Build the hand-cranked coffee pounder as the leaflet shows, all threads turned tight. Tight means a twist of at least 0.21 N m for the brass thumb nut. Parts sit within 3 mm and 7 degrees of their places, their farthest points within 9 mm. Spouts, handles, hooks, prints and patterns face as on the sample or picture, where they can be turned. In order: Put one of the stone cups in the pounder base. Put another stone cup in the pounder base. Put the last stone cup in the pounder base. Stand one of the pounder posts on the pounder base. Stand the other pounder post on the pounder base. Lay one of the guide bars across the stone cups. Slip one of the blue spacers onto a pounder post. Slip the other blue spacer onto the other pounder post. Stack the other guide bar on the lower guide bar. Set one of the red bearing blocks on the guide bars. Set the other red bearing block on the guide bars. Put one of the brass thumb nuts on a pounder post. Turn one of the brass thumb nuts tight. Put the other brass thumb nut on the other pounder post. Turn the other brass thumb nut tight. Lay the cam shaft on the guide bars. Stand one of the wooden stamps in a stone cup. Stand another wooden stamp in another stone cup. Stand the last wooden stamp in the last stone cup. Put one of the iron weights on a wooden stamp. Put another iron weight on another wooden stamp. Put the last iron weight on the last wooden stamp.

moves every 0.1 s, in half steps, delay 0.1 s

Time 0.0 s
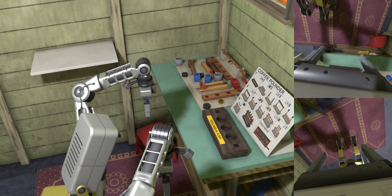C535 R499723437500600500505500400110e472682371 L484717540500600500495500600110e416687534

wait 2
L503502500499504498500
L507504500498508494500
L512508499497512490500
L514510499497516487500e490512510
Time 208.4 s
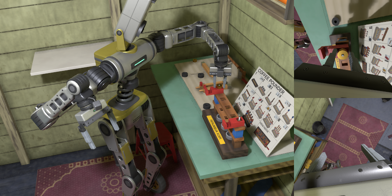C535 R448690461533591473437500422110e382690498 L581739608500600500598500480039e564683678

hold
hold
hold
L500500500500518500500
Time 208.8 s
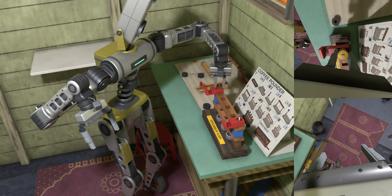C535 R448690461533591473437500422110e382690498 L581739608500600500598500480031e564683678

L500500500500560500500
L500500500500594500500
L500500500500606500500e502496499
L500500500500610500500
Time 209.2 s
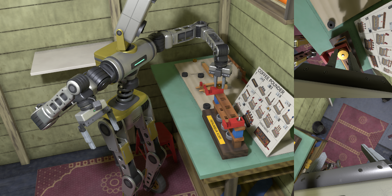C535 R448690461533591473437500422110e382690498 L581739608500600500587500451031e564684678

L500500500500610500500
L500500500502608499500
L500500500502608499500
L498500501500610500500
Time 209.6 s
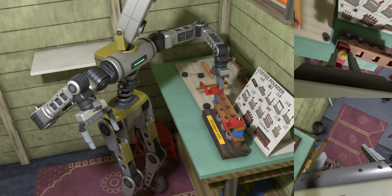C535 R448690461533591473437500422110e382689498 L581739608500600500523500403031e564684678

Re502500499 L498500501500610500500e500494500
L500500500502608499500
L500500500502608499500
L500500500500610500500
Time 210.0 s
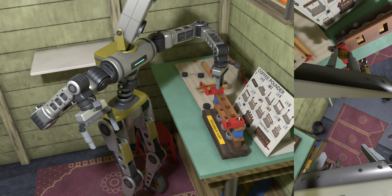C535 R448690461533591473437500422110e382690498 L581739608500600500436500423031e564683678

L500498500500610500500
L500498500500608500500
L500498500500608500500
L500498500500608500500e503494500
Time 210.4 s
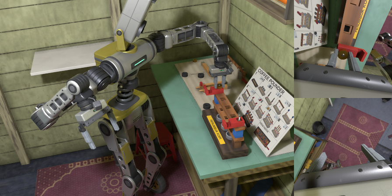C535 R448690461533591473437500422110e382690498 L581739608500600500400500496031e564684678

L501498502500608500500
L501498502500610500500
L500498500500610500500
L500498500500610500500
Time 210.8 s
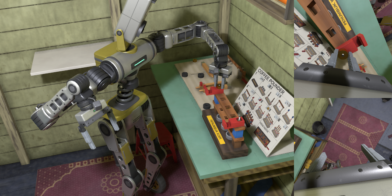C535 R448690461533591473437500422110e382690498 L581739608500600499429500570031e564683678

L500498500500610500500
L500500500499610498500e501496502
L500500500499610498500
L498500501500594500504
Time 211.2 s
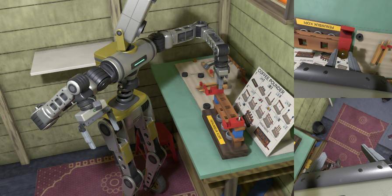C535 R448690461533591473437500422110e382690498 L581739608500600500503500600032e564683678

L498500501500550500500
L500500500500516500500
L500500500
hold
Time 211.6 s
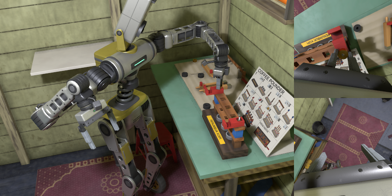C535 R448690461533591473437500422110e382690498 L581739608500600500544500590031e564683678

hold
hold
L500500500500502500490
hold
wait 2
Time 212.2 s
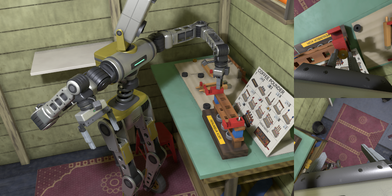C535 R448690461533591473437500422110e382690498 L581739608500600500544500590030e564683678

L500500500500504500500
L500500500500510500500
L500500500500514500500
L500500500500516500500
L500500500500516500500
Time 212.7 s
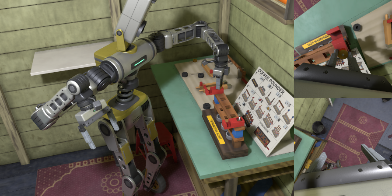C535 R448690461533591473437500422110e382690498 L581739608500600500548500588030e564683678

L500500500500512500500
L500500500500500500500
hold
hold
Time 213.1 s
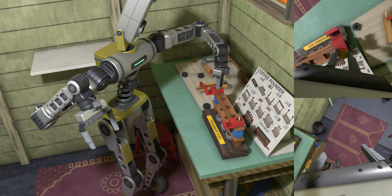C535 R448690461533591473437500422110e382690498 L581739608500600500553500585031e564683678

hold
hold
L500500500500498500510
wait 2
L500492500
